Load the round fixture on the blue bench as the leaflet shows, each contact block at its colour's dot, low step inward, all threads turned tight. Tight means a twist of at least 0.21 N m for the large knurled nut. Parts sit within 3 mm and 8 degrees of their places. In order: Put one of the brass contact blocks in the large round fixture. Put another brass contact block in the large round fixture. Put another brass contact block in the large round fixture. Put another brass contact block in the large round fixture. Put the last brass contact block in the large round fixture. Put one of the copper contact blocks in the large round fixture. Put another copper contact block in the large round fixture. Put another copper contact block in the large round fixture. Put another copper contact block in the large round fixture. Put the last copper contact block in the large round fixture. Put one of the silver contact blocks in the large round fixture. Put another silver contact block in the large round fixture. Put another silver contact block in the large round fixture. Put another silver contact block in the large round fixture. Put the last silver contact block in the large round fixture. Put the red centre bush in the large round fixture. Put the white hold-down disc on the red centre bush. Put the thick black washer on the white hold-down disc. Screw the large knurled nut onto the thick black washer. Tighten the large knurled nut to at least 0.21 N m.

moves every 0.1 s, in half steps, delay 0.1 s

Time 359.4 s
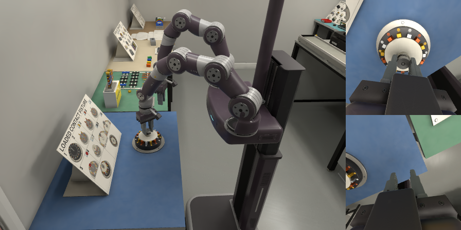C534 R483691568500600500529500596033e512571558 L467700508501600500588499548031e507591483

L503498499499610504500
L503498499499610502500
L503498499499610502500
L503498499499610502500
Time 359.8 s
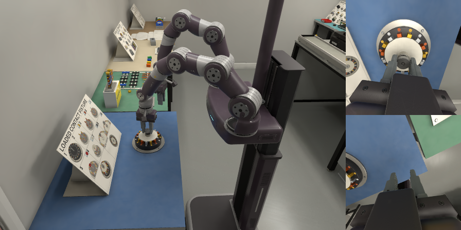C534 R483691568500600500529500596033e512571558 L467700508501600500595499468031e507591483

L503498499499610502500
L503498499499610502500
L503498499499610502500
L503498499499610502500
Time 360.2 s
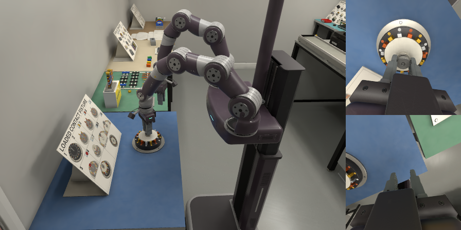C534 R483691568500600500529500596033e512571558 L467700508500600500541500409031e507591484

L503498499499602502500
L503498499500564500500
L503498499500524500500
hold
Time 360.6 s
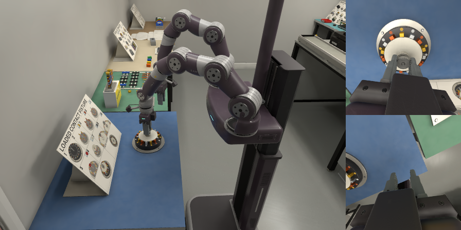C534 R483691568500600500529500596033e512571558 L467700508500600500475500403031e507591484

hold
L503498499500500500510
hold
hold
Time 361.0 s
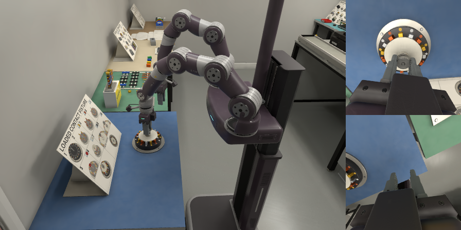C534 R483691568500600500529500596033e512571558 L467700508500600500472500404040e507591484

hold
L501498496500492500500
L501498496500454500500
L503498499500412500500
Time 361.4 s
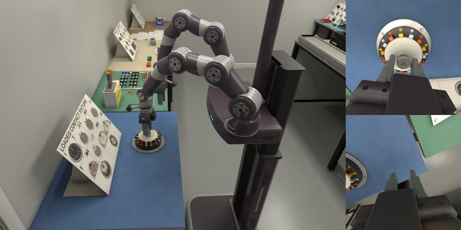C534 R483691568500600500529500596033e512571558 L467700508500600500474500403041e507591484

L503498499502392501500
L503498499502390501500
L503498499500390500500
L503498499500390500500
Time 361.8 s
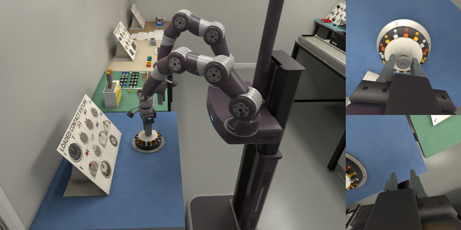C534 R483691568500600500529500596033e512571558 L467700508500600500545500411041e507591483

L501498498502390501500
L501498498503392499500
L503498499501390498500
L503498499500390500500
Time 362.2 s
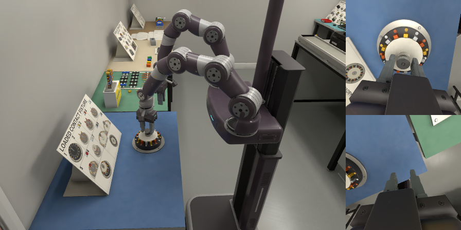C534 R483691568500600500529500596033e512571558 L467700508500600500596500472041e507591483

L503498497500390500500
L503498497502390501500
L501498498502390501500
L501498498503390499500
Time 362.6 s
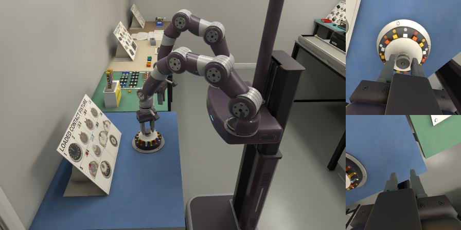C534 R483691568500600500529500596033e512571558 L467700508500600500586500551041e508591484

L503498499503390499500
L503498499500390500500
L503498499500390500500
L503498499502390501500
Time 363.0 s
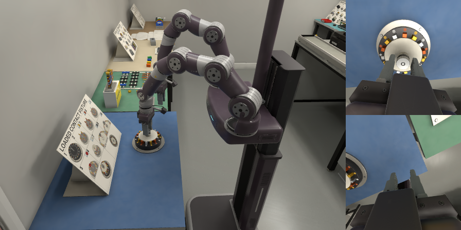C534 R483691568500600500529500596033e512571558 L467700508500600500521500598041e508591484

L503498497502390501500
L501498496503390499500
L501498498503390499500
L503498499500390500500
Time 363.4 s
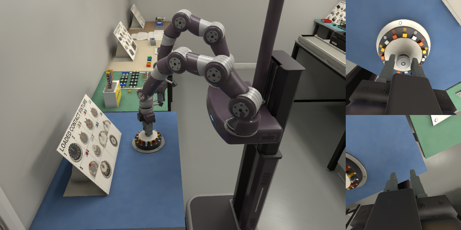C534 R483691568500600500529500596033e512571558 L467700508500600500442500582041e507591483

L503498499500392500500
L503498499502392501500
L503498499502390501500
L503498499502388501500
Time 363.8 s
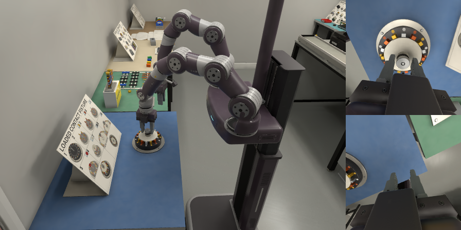C534 R483691568500600500529500596033e512571558 L467700508500600500401500514041e507591484

L501498498500390500500
L501498498500398500500
L503498499500436500500
hold
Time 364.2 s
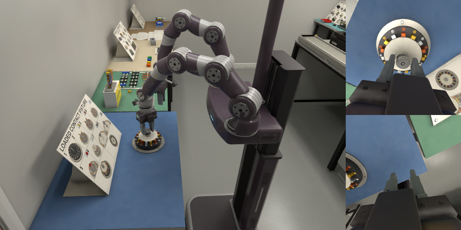C534 R483691568500600500529500596033e512571558 L467700508500600500422500438041e507591484

hold
L503500499502500501460
hold
L503498499500500500500
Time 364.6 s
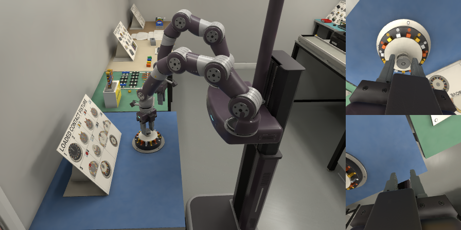C534 R483691568500600500529500596033e512571558 L467700508500600500429500430031e507591484

hold
L503498499
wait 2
L503498499500546500500
L503498499500592500500
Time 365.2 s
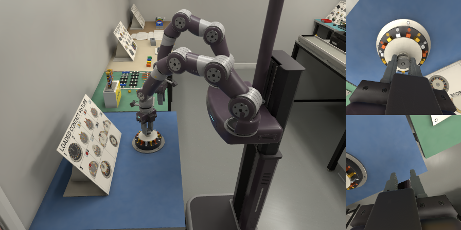C534 R483691568500600500529500596033e512571558 L467700508500600500426500433031e507591484

L503498499499608502500
L503498499499610502500
L503498499499610502500
L503498499499610502500
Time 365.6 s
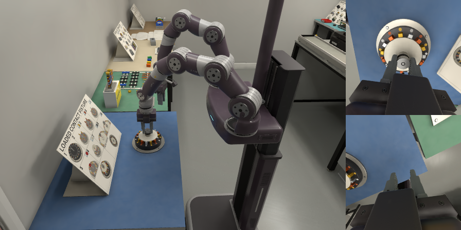C534 R483691568500600500529500596033e512571558 L467701508500600500400500507031e507591484

L501498498499610502500
L501498498499610502500
L501498498499612502500
L501498498499610502500
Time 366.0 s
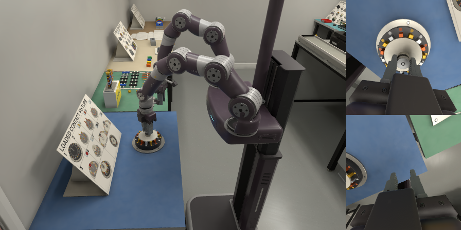C534 R483691568500600500529500596033e512571558 L467701508500600500437500578031e507591483

L501498498499610502500
L501498498499610502500
L501498498499610502500
L501498498499610502500
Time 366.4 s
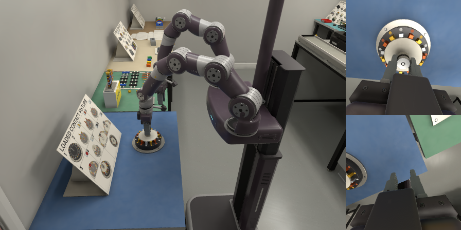C534 R483691568500600500529500596033e512571558 L467701508501600500514500599031e507591483

L501498498499610502500
L501498498499610502500
L501498498499610502500
L503498499499610502500
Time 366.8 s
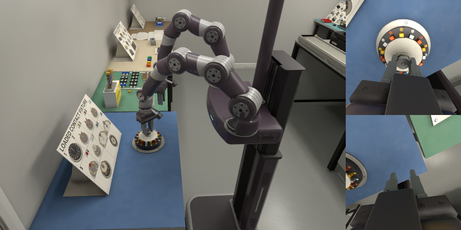C534 R483691568500600500529500596033e512571558 L467701508501600500582499557031e507591483

L503498499499610504500
L503498499499610504500
L503498499499610502500
L503498499499612502500
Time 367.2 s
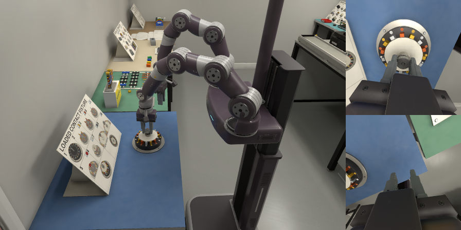C534 R483691568500600500529500596033e512571558 L467701508501600500598499478031e507591484

L503498499499610502500
L503498499499608502500
L503498499499610502500
L503498499499610502500
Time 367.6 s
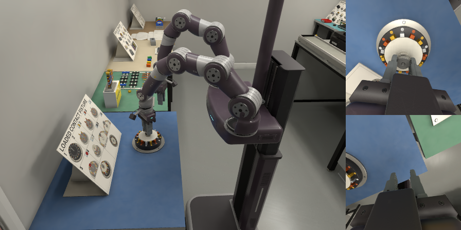C534 R483691568500600500529500596033e512571558 L467701508501600500551499414031e507591484

L503498499499610502500
L503498499500604500500
L503498499500564500500
L503498499500522500500
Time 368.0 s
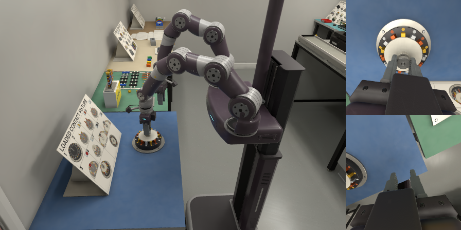C534 R483691568500600500529500596033e512571558 L467701508500600500477500403031e507591484

L503498499500504500500
hold
hold
L503498499500500500510
hold
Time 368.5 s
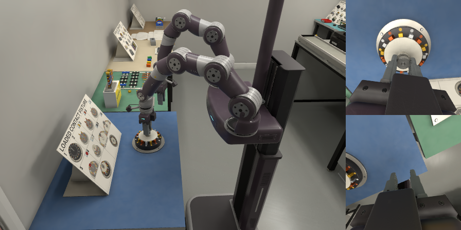C534 R483691568500600500529500596033e512571558 L467701508500600500473500404031e507591484

hold
hold
L501498496500492500500
L501498496500454500500
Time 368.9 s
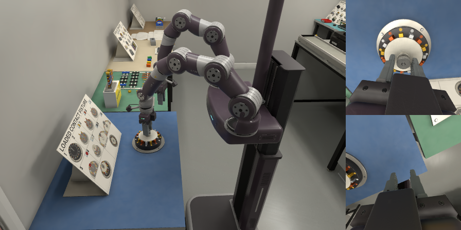C534 R483691568500600500529500596033e512571558 L467701508500600500473500404041e507591484

L503498499502414501500
L503498499502394501500
L503498499500390500500
L503498499500388500500
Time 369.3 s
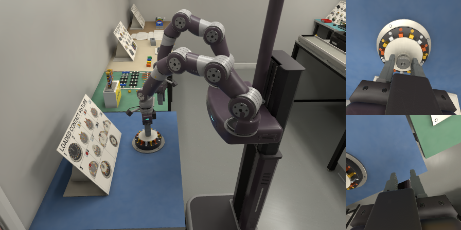C534 R483691568500600500529500596033e512571558 L467701508500600500525500403041e507591484

L503498499500390500500
L501498498502392501500
L501498498502390501500
L503498497501390498500
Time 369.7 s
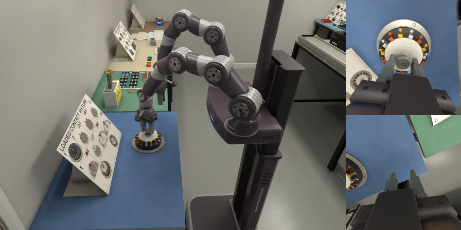C534 R483691568500600500529500596033e512571558 L467701508500600500588500453041e507591484

L503498497501390498500
L503500499502390501500
L503500499502390501500
L503498499500390500500
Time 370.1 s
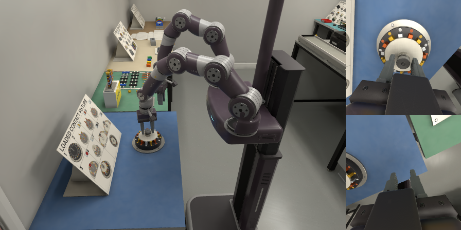C534 R483691568500600500529500596033e512571558 L467701508500600500594500533041e507591484

L501496498501390498500
L501498498503390499500
L503498499502390501500
L503498499500390500500
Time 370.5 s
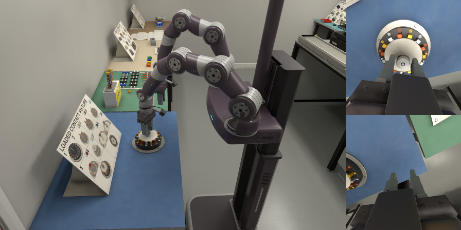C534 R483691568500600500529500596033e512571558 L467701508500600500540500592041e507592484

L503498499500390500500
L503498499502390501500
L503498497502390501500
L501498496502390501500
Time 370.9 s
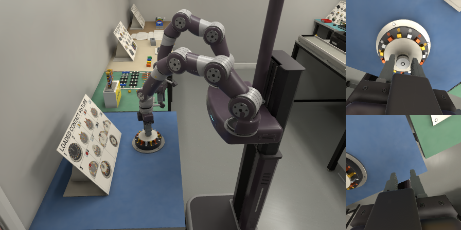C534 R483691568500600500529500596033e512571558 L467701508500600500460500592041e507591484

L501498498502390501500
L503498499502390501500
L503498499503390499500
L503498499503390499500
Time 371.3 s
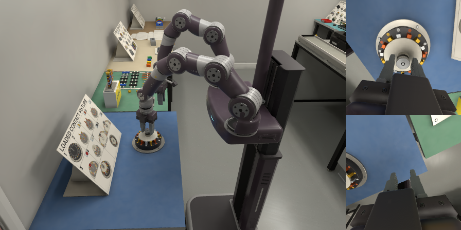C534 R483691568500600500529500596033e512571558 L467701508500600500406500533041e507591484

L501498498500390500500
L501498498500390500500
L503498499500398500500
L503498499500436500500
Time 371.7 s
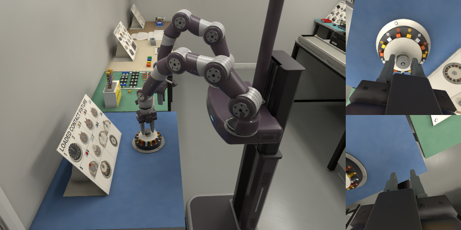C534 R483691568500600500529500596033e512571558 L467701508500600500412500453041e507591484

hold
hold
L503500497500500500460
hold
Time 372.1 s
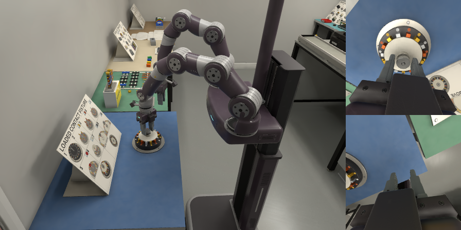C534 R483691568500600500529500596033e512571558 L467701508500600500428500430041e507592484

hold
hold
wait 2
L503498499500546500500
L503498499500592500500
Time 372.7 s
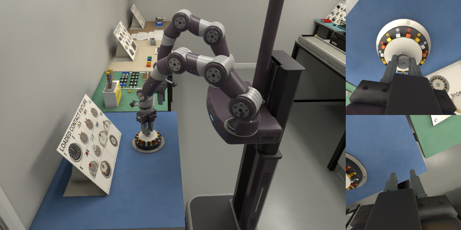C534 R483691568500600500529500596033e512571558 L467701508500600500426500433031e507591484

L503498497499610502500
L503500497499610502500
L503500497499610502500
L501500496499610502500
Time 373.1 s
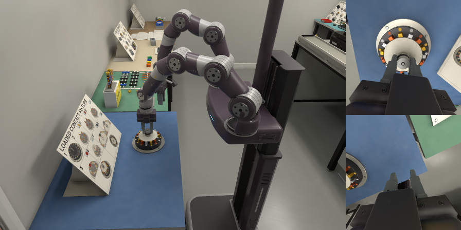C534 R483691568500600500529500596033e512571558 L467701508500600500400500507031e507591484

L501500498499610502500
L501500498499610502500
L501500498499610502500
L501500498499610502500
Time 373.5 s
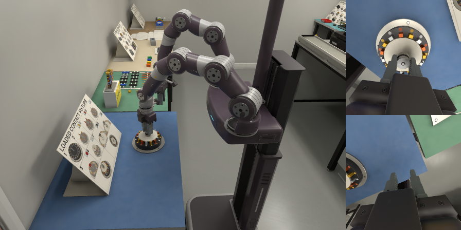C534 R483691567500600500529500596033e512571558 L467701508500600500437500578031e507591484

L501500498499612502500
L503498499500464500500
hold
hold
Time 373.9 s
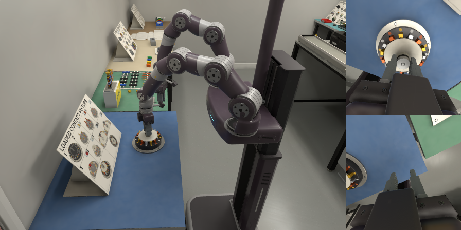C534 R483691568500600500529500596033e512571558 L467701508500600500452500588031e507592484

hold
hold
L503498499502506501500
L503498499502514501500
L503498499500520500500
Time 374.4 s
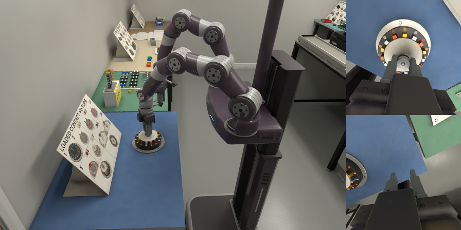C534 R483691568500600500529500596033e512571558 L467701508500600500451500587031e507591484

L501498498500520500500
L501498498500516500500
hold
L501498498500506500500
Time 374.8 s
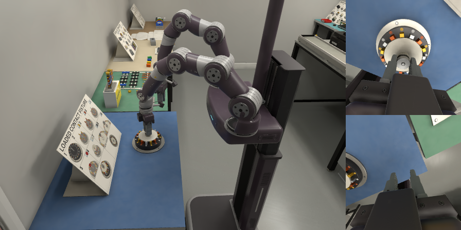C534 R483691567500600500529500596033e512571558 L467701508501600500461500592031e507592484

L503498499500506500500
L503498499501508503500
hold
L503498499500504500500
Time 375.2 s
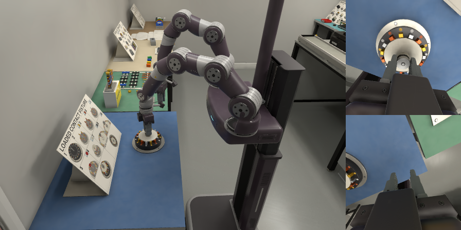C534 R483691568500600500529500596033e512571558 L467701508500600500465500594031e507591484

hold
hold
L503498499500510500500
L503498499500518500500
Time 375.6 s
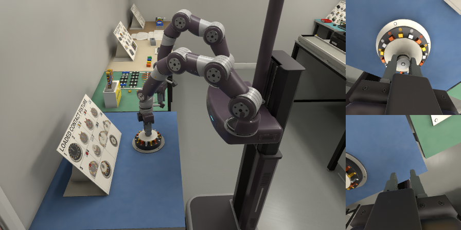C534 R483691568500600500529500596033e512571558 L467701508500600500466500594031e507591484

L501498498500520500500
L501498498500518500500
L501498498500514500500
L503498499502510501500
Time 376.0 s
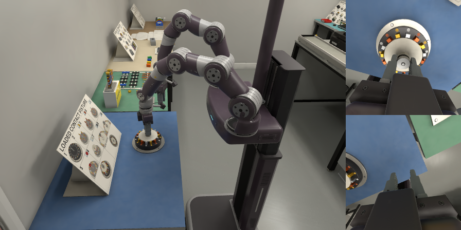C534 R483691568500600500529500596033e512571558 L467701508501600500478500598032e507592484

L503498499502508501500
L503498499500508500500
L503498499499506502500
L501498498499508502500
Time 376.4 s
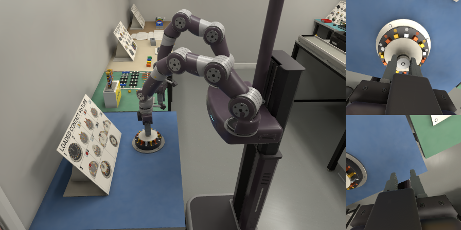C534 R483691568500600500529500596033e512571558 L467701508501600500484500599031e507592483

L501498498500512500500
L503498499500516500500
L503498499500518500500
L503498499500520500500
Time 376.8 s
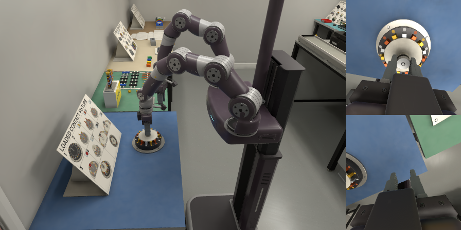C534 R483691568500600500529500596033e512571558 L467701508500600500493500600031e507592484

L501498498502520501500
L501498498502520501500
L503498499500498500500
hold
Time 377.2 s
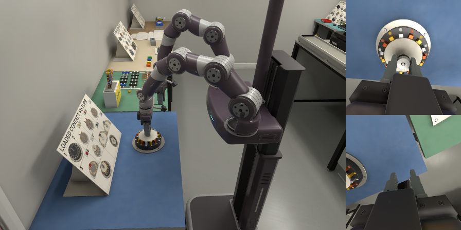C534 R483691568500600500529500596033e512571558 L467701508500600500505500600031e507592483

hold
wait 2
L503498499500498500516
hold
hold
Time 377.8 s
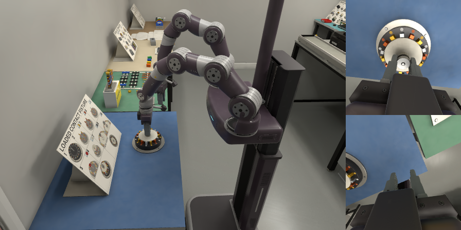C534 R483691568500600500529500596033e512571558 L467701508500600500501500600042e507592484

hold
L501496496
L502482494
L505462491500500500514
L514452471
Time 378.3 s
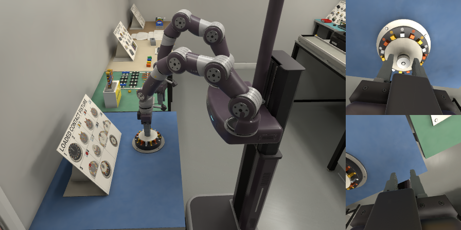C534 R483691568500600500529500596033e512571558 L467700507500600500500500600047e508590483

L525452447
L534462421
L542476403500500500500
L546488393
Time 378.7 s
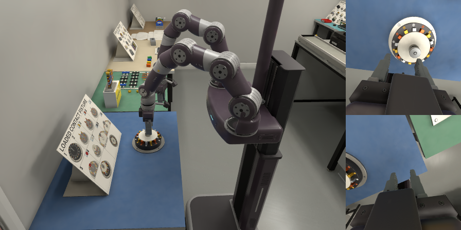C534 R483691568500600500529500596033e512571558 L472690497500600500500500600061e512579476

L546492391
L548496394
L547500396
L542502404
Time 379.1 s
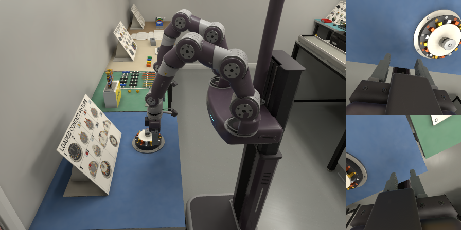C534 R483691567500600500529500596033e512571558 L481688475500600501500499600061e516571464

L534504421
L525510445
L515514469
L507510486
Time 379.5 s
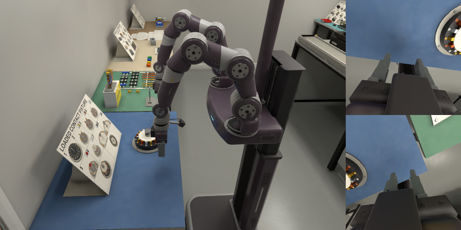C534 R483691567500600500529500596033e512571558 L488690459500600501500499600061e517569454

hold
hold
hold
hold
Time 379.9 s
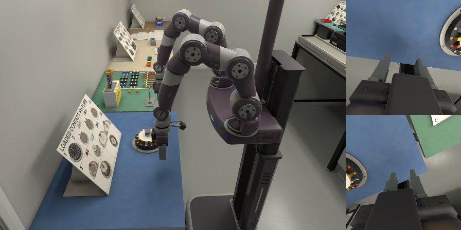C534 R483691567500600500529500596033e512571558 L489691457500600500500500600061e517570453

hold
hold
hold
hold
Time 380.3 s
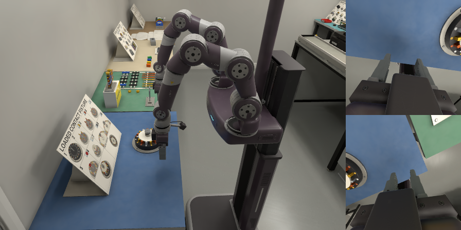C534 R483691567500600500529500596033e512571558 L489691457500600500500500600061e517570453

hold
hold
hold
hold
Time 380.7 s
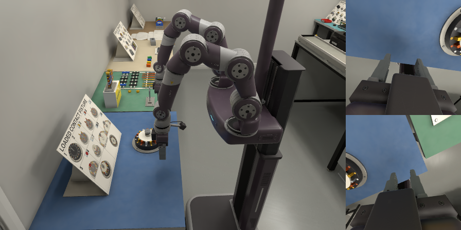C534 R483691567500600500529500596033e512571558 L489691457500600500500500600061e517570453

done
